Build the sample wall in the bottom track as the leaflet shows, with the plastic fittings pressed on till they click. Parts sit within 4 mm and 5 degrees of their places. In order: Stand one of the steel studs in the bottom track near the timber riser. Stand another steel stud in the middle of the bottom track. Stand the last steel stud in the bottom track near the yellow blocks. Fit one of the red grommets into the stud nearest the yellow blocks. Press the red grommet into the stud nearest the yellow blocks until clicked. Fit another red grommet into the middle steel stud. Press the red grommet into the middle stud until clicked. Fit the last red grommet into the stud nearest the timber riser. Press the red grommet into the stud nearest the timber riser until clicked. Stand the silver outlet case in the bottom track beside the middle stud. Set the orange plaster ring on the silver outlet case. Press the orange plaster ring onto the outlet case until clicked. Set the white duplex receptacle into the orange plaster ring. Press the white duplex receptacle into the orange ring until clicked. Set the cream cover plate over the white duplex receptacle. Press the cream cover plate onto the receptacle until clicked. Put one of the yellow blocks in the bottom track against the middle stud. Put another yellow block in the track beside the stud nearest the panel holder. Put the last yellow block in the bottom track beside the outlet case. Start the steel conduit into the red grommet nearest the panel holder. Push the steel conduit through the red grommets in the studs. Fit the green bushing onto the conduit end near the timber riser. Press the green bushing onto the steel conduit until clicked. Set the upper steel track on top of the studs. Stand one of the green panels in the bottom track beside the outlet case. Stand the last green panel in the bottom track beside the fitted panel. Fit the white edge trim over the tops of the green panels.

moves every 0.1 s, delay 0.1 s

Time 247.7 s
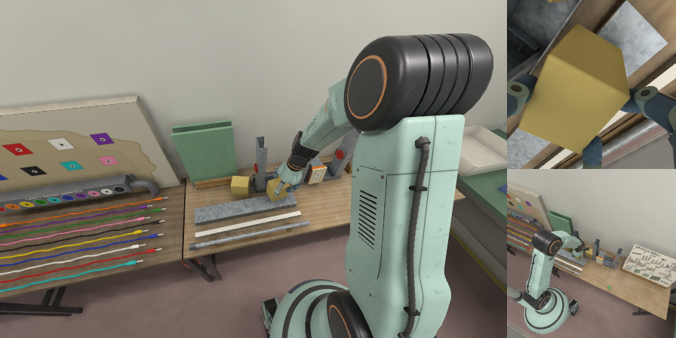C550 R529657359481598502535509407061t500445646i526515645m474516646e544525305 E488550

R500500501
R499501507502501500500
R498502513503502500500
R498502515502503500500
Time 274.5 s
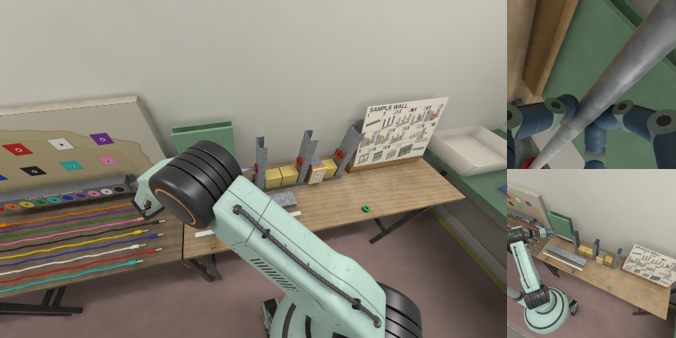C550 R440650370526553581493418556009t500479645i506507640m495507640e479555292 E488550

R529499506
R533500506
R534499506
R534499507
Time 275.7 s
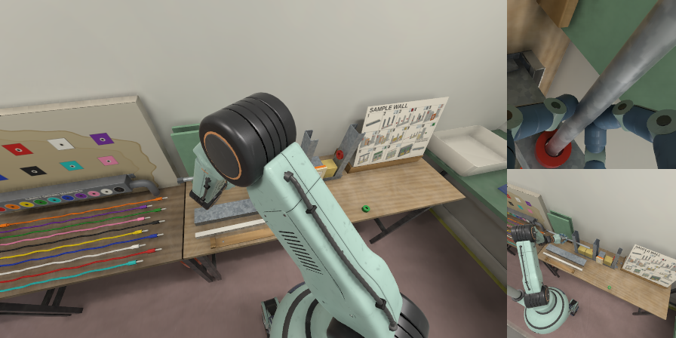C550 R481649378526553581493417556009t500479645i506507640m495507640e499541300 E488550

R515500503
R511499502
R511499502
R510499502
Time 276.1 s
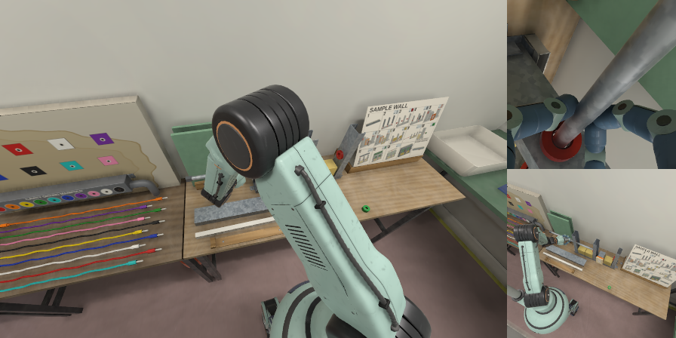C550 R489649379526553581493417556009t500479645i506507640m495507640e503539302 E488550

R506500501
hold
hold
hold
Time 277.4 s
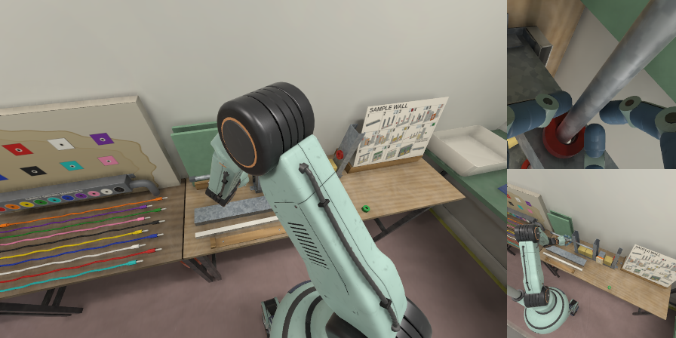C550 R491649380526552581493417556029t500471646i516511643m485511643e504539303 E488550

R499496494i506502503m493502503
R498489482i504501501
R491483471500498498500t500505500i497497500m502498501
R482481464499495495500t500505500
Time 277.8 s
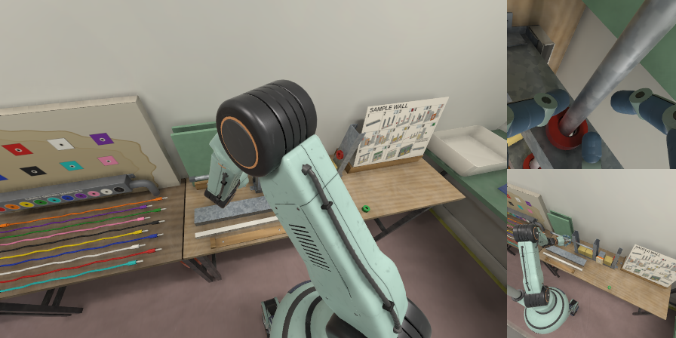C550 R491647376526553581492417556040t500471647i523514647m476514646e504536300 E488550

R471482459499491492500t500505500m504498500
R460483457500488489500t500505500i496498500m505498500
R452484459501487487500t500505500i496498500m504498500
R448486463502488487500t500505500m504497500
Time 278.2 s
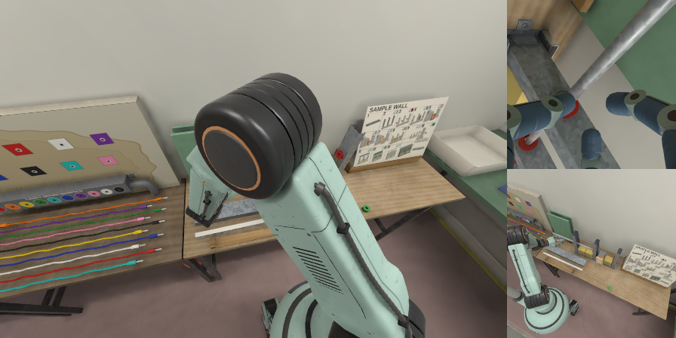C550 R476638357520550584473420554028t500478647i519511646m481511647e498530285 E488550

R443489469502490486500t500505500i496498500m504497500
R440494477502494485500t500505500i496498500m504497500
R436503489502498485500t500505500i496498500m505498500
R438514506501504486500t500505500i496498500m505498500
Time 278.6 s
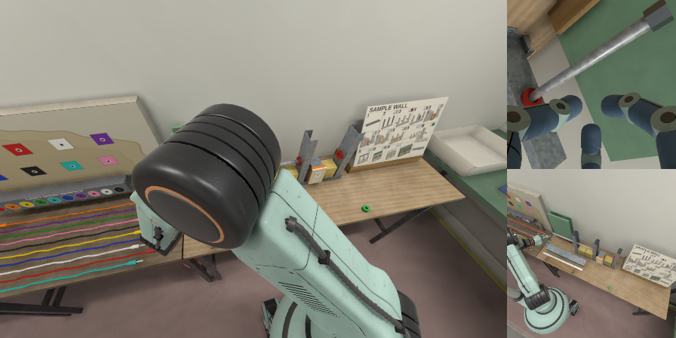C550 R450634345520544588450428547017t500484647i514508646m485508647e484539277 E488550

R443523519500508489500t500505500i496498500m505498500
R453528527499509494500t500505500i496498500m505497500
R465527529499508498500t500505500i496497500m505497500
R478521526499506501500t500505500i496497500m505497500
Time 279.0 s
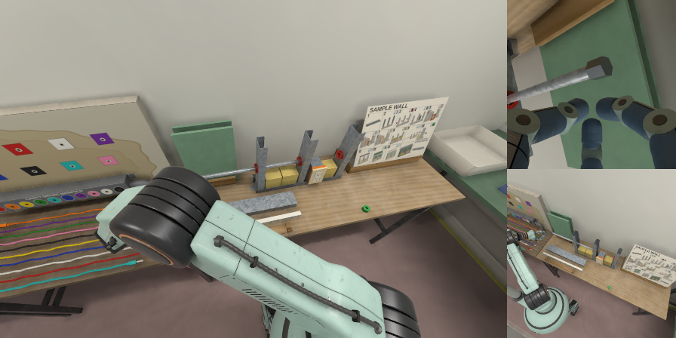C550 R428644353537541583447436555005t500490647i510506647m491506647e469566282 E488550

R490515522500503502500t500505500i496497500m505497500
R498512521i495497500
R503510519500500501500t500503498i496498498m505497497
R507506515t500506497i494496496m507495495
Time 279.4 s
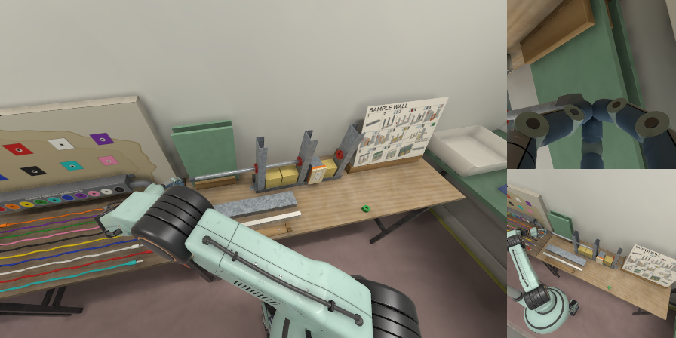C550 R425651362540542581450435558000t500493648i507504648m493504648e467576286 E488550

R511503510m507495496
R513501506i494497497
R517500504
R523500505
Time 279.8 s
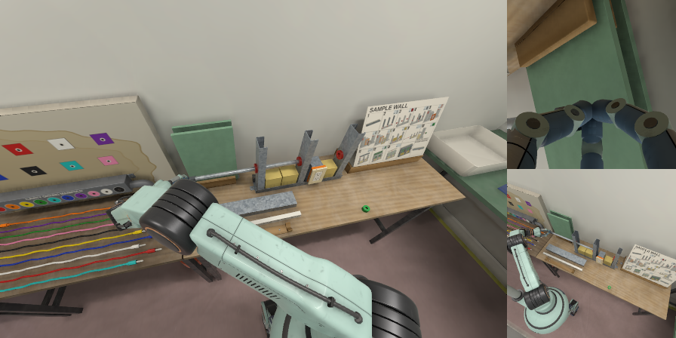C550 R429652366540542581451435558000t500493647i507504647m494504648e469572289 E488550

R530499507t500509495i489494494m511493493
R535499507500501500500t500517490i480488486m521487485
R537499507t500520488i477486482m524485481
R538499508t500522486i474485479m526483478
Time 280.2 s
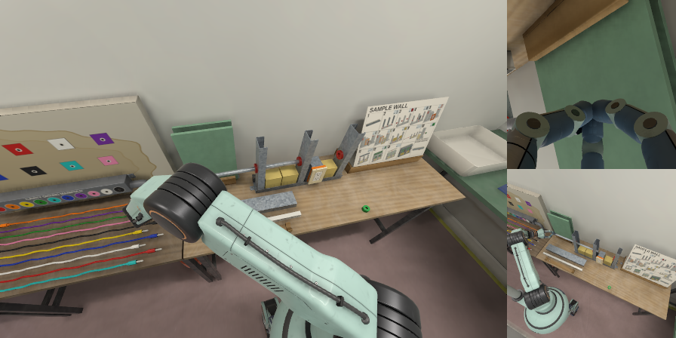C550 R440652368540542582451435558000t500494647i506504647m495504648e473566291 E488550

R537499508t500516491i481489486m520487485
R537499508t500513493i484491489m517489488
R537499507
R537499508
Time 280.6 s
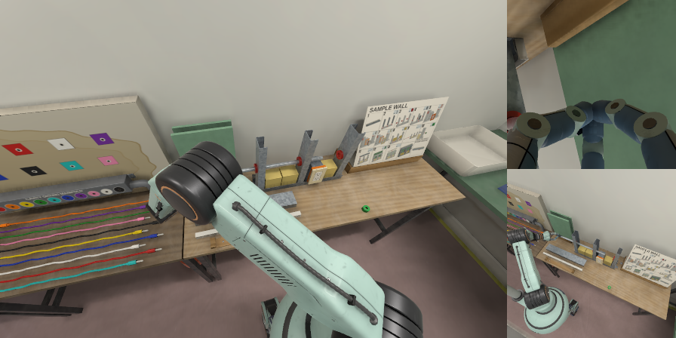C550 R459651372540542581451435558000t500495647i506504647m495504647e482556296 E488550

R534499507
R528500506
R521500504
R515500503
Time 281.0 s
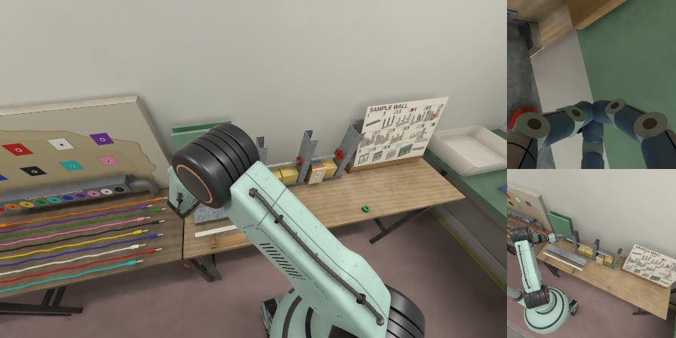C550 R472651375540542581451435558000t500495647i506504647m495504647e487551299 E488550

R511500502
R510500502
R508499502
hold
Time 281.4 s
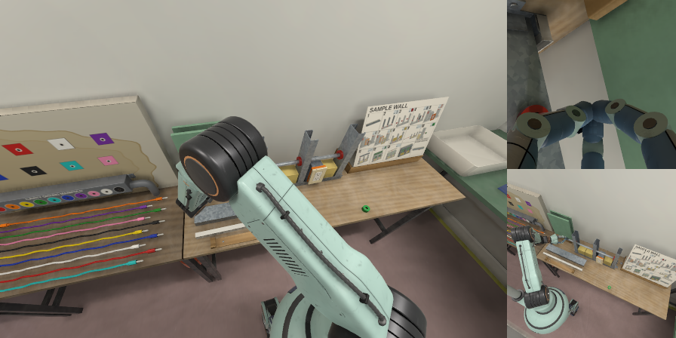C550 R477651376540542581451435558000t500495647i506504647m495504647e489550300 E488550

R501500500
hold
hold
R508500502t500518489i479488484m522486483
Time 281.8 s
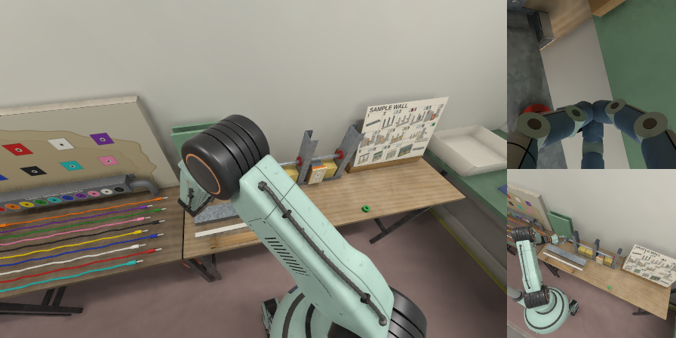C550 R478651376540542581451435558000t500494647i506504647m495504647e489550300 E488550

R516500504t500520488i476486482m525484480
R522500505t500519488i477487483m523485481
R524500505t500513492i484491489m517489488
R520500504
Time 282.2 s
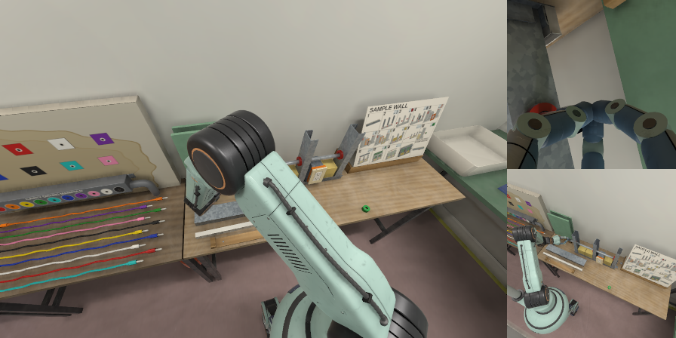C550 R485651377540542581451435558000t500495647i506504647m495504647e493548303 E488550

R516500503
R511500502
R507500502
hold
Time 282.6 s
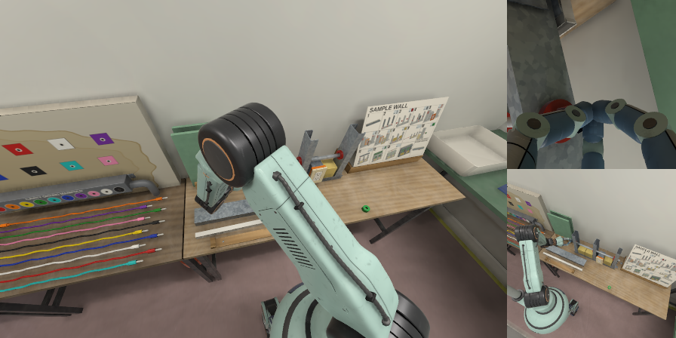C550 R491651378540542581451435558000t500495647i506504647m495504647e496547304 E488550

hold
R497500499
R494499497t500513493
R494495490t500504496i492495494m508494493
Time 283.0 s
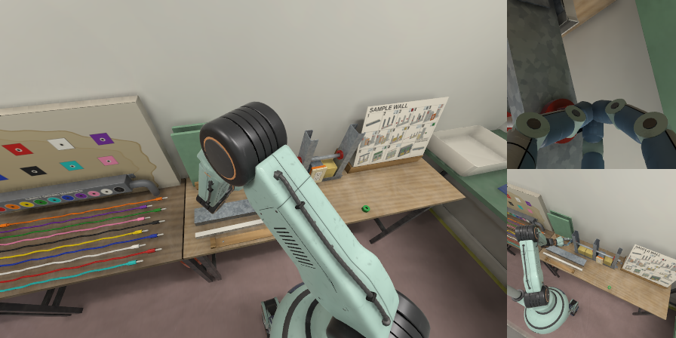C550 R491651378540542581451435558000t500495647i506504647m495504647e495547303 E488550

R498490483t500487500i508505499m491504498
R502486477t500476500i519511500m480511499
R505485475t500477501i519512501m479511501
R504488481t500486500m484509501
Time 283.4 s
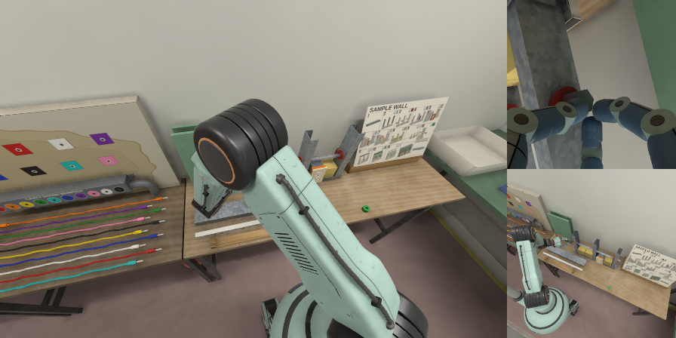C550 R490646370540542581451435558023t500478647i516509646m484509646e496540298 E488550

R502493489i507504500
R501497495
hold
hold
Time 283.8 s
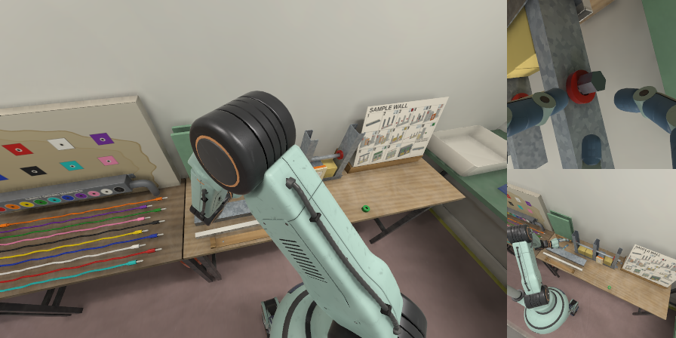C550 R491644366540542581451435558045t500469647i526515646m473515646e497538296 E488550

hold
R508499490496496493500
R520499480491493486500
R538502477486492478500
R554507480483493473500
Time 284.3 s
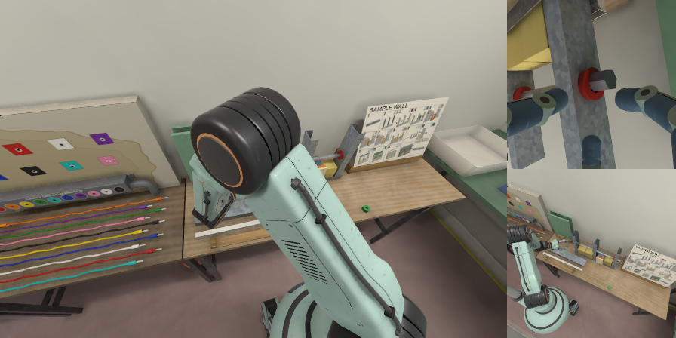C550 R495644362540543581442444559046t500469646i527515646m473516646e498536294 E488550

R562510486481495472500
R566511490480497473500
R567512491479499474500
R565513491479501477500
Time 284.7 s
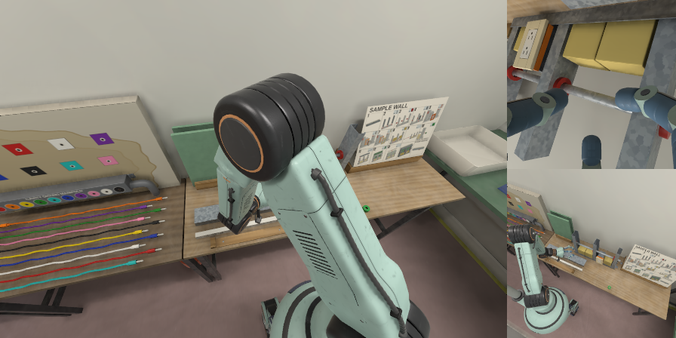C550 R521647354551546572422489562046t500469646i527515646m473516646e505534298 E488550

R565513491479503479500
R566513491478503481500
R566513491477504483500
R567514491477505484500
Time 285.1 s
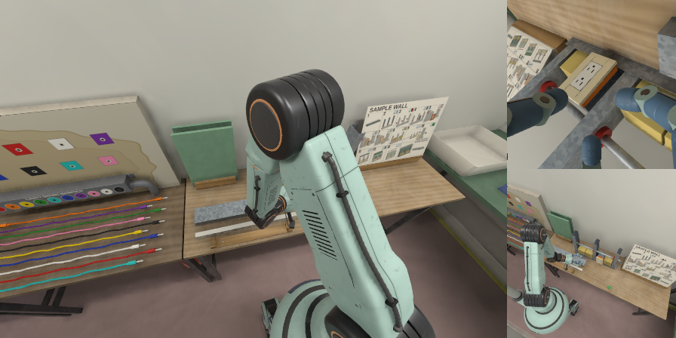C550 R550653350568548556427534559046t500469646i527515646m473516646e515536308 E488550

R565515492477505486500
R564515493476505488500
R565516494475504490500
R565517497476504491500
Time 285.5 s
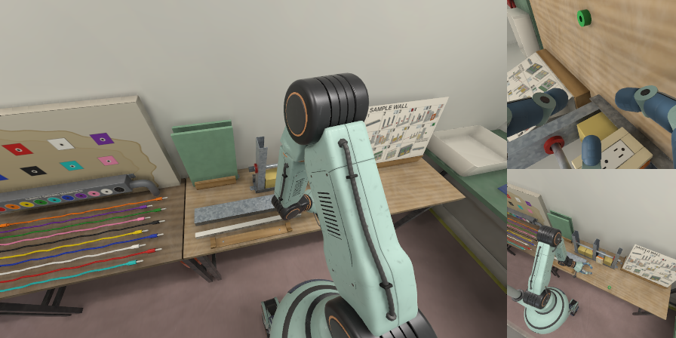C550 R579659345581549533441567545046t500469646i527515646m473516646e530542320 E488550

R565517502476503493500
R565518507477502494500
R560517511480501496500
R552515513483499497500
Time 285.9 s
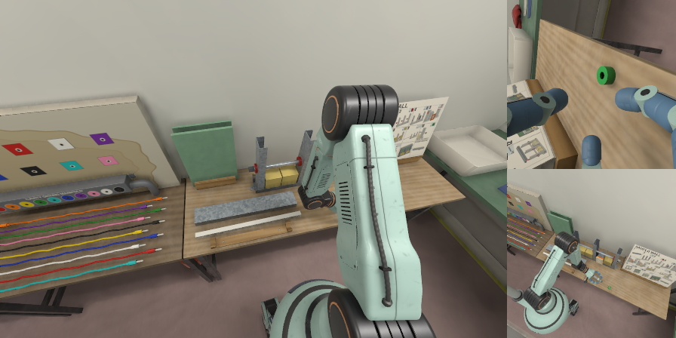C550 R611668345587548509452586516046t500469646i527515646m473516646e556553329 E488550

R539510512487498498500
R526507510492499499500
R512503506497499499500
hold
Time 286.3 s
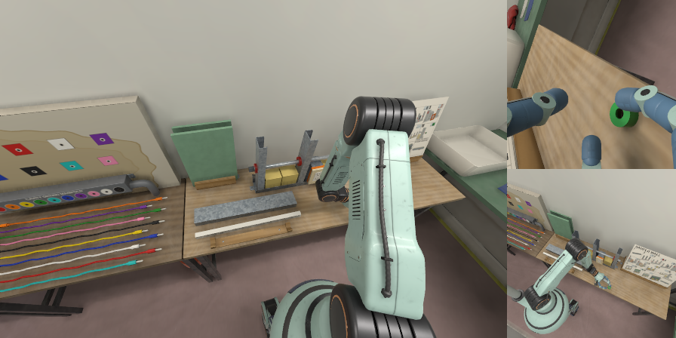C550 R626672348588547501453588501046t500469646i527515646m473516646e564558331 E488550

R500500501
hold
hold
hold
R502507500
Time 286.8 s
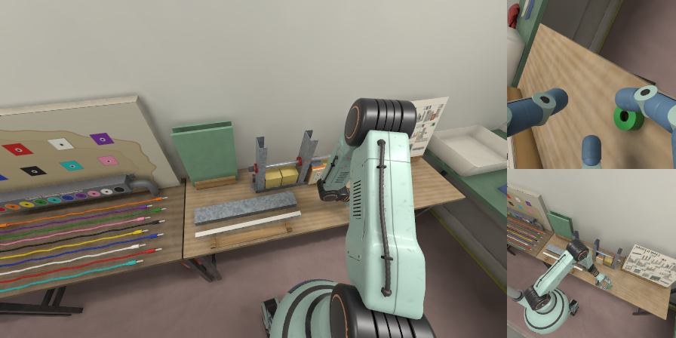C550 R627672349589546502454589500046t500469646i527515646m473516646e565558331 E488550

R504515500
R505518501
R505516501
R504514501
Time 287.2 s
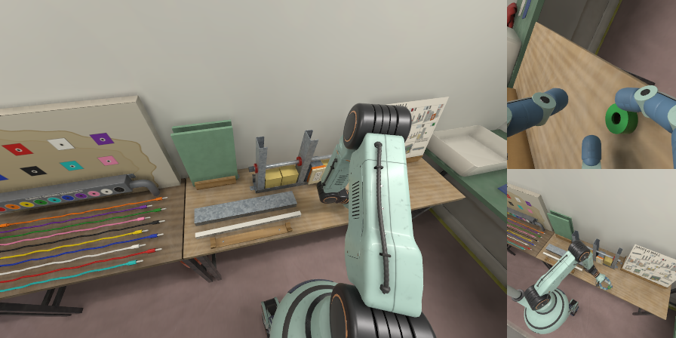C550 R628677349589546502454589501046t500469646i527515646m473516646e566563333 E488550

R503512501
R502509501
R502506500t500505500i495497500m505497500
R501503500i491495500m509495500
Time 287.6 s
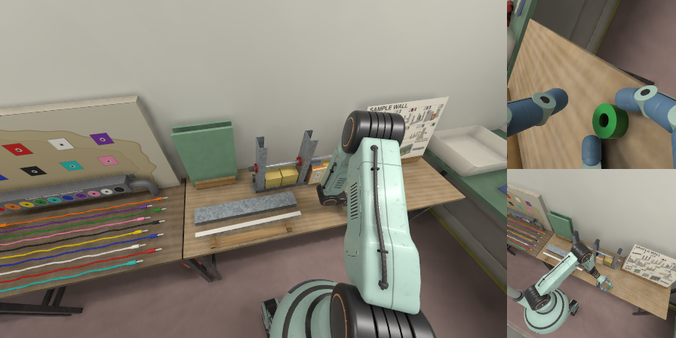C550 R630683349589546502454589500046t500469646i527515646m473516646e568568335 E488550

Rt500505500i496498500m506497500
R500501500t500505500i496498500m504497500
Rt500505500i500501500m500500499
Rt500501499i496498498m504498498
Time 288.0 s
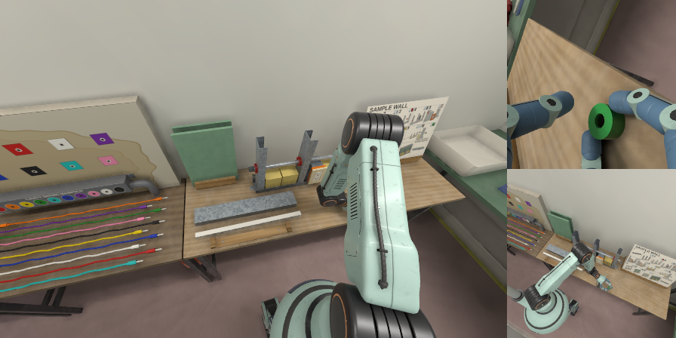C550 R630683349589546502454589501033t500476646i522512647m478512647e568569335 E488550

Rt500503498i492496497m509496497
Rt500505497i488494495m512494495
hold
Ri489496496
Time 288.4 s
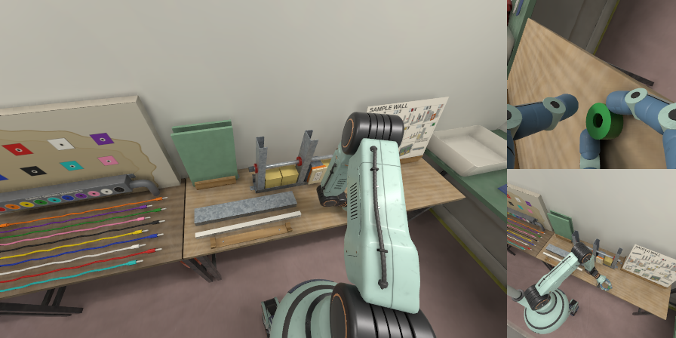C550 R630683349589546502454589501028t500480645i521510646m480509646e568569335 E488550

hold
Rm511498496
R500497500
R501485500500501501500
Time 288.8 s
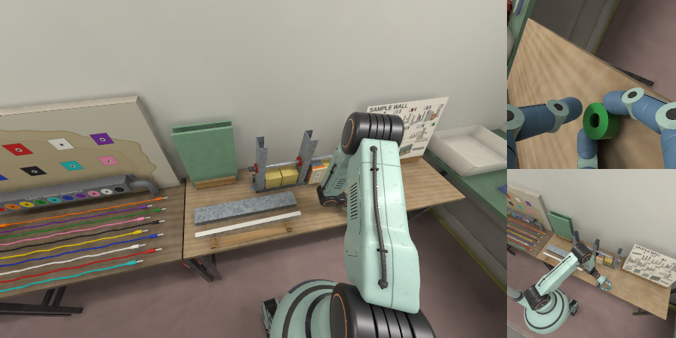C550 R630683349589546502454589500024t500483643i520508645m479507645e568568335 E488550

R502474502501501503500
R507472508507501513500
R513477517514501524500
R515480528518500530500
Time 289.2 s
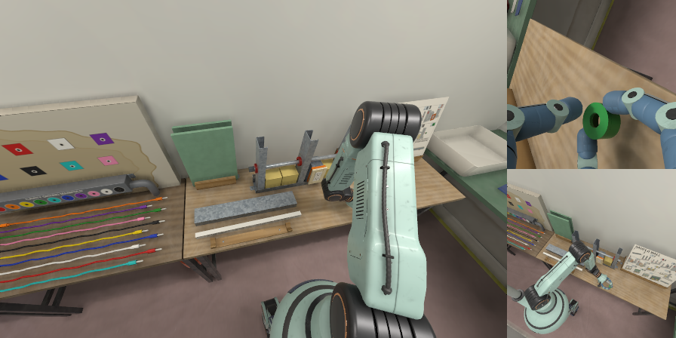C550 R632674352582558505442581508024t500483643i520508645m479507645e572551325 E488550

R512481538519497531500
R509477548520493531500
R506474554520490532500
R502473553517487530500
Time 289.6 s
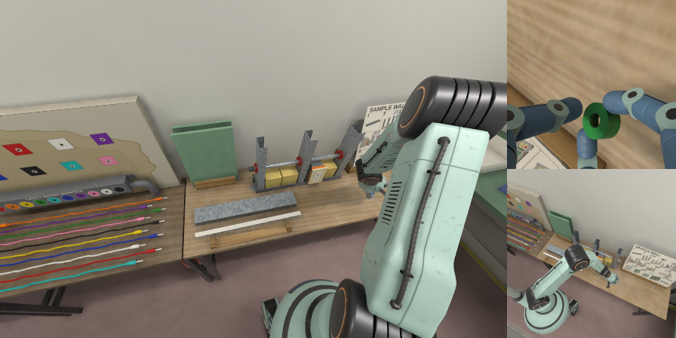C550 R636665370548582531412543521024t500483643i520508645m479507645e582539312 E488550

R499473550514484529500
R497474546511480529500
R495478538509477529500
R495484527506474528500
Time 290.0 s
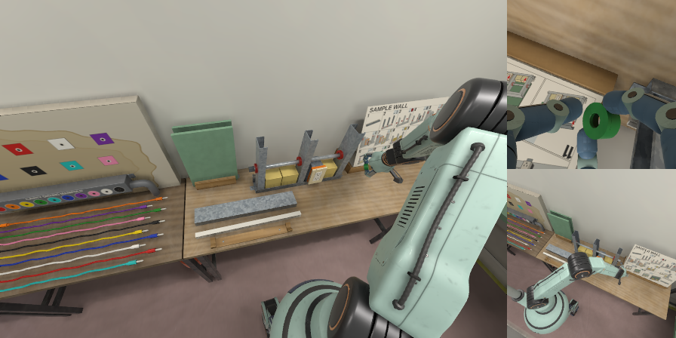C550 R635655389507586551400505505024t500483643i520508645m479507645e590541310 E488550

R496490519503472527500
R496498514501475522500
R495504515500478516500
R492505518500486509500
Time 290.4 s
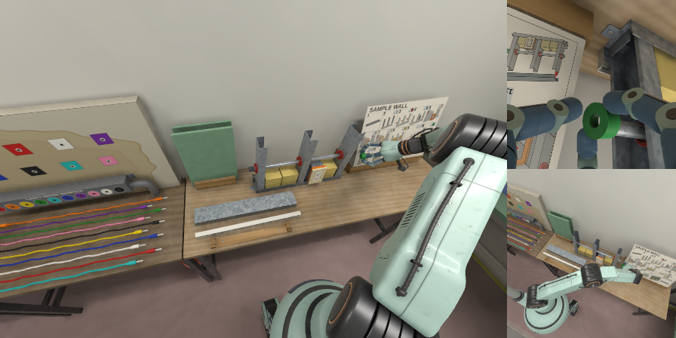C550 R631650399453575546412467465024t500483643i520508645m479507645e607567315 E488550

R487504521
R489502515
R495501507
hold
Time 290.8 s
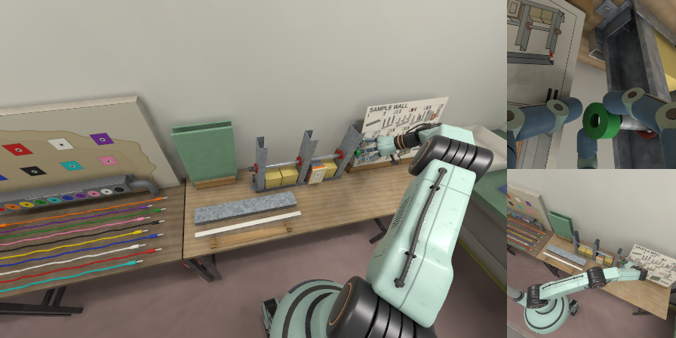C550 R627651405445573541418463457024t500483643i520508645m479507645e607575318 E488550

hold
hold
hold
R497502500500496503500
